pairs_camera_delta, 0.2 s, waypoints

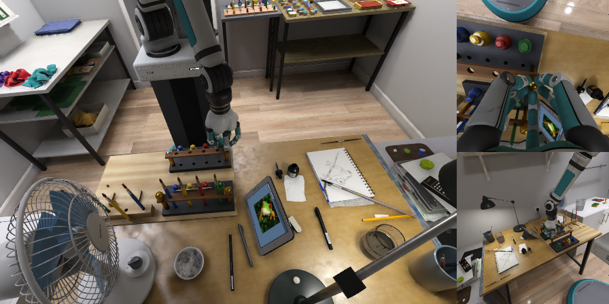R -13 -32 737, 7 64 76, 74 48 -47, 19, tips 0 -18 146, 17 -5 146, 10 14 146, -10 14 146, -16 -5 146. Base. Camera 668, -7 -65 -76

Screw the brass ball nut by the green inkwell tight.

position x=+1 y=+0 z=+0 rotation rx=-1.8 ry=-16.9 rz=-19.8 thumb thumb_x=+0 thumb_y=+1 thumb_z=+0 index index_x=+0 index_y=+0 index_z=+0 middle middle_x=+0 middle_y=+0 middle_z=+0 ring ring_x=+0 ring_y=+0 ring_z=+0 little little_x=+0 little_y=+0 little_z=+0 | base forward=+0 left=+0 turn_left=+0.0
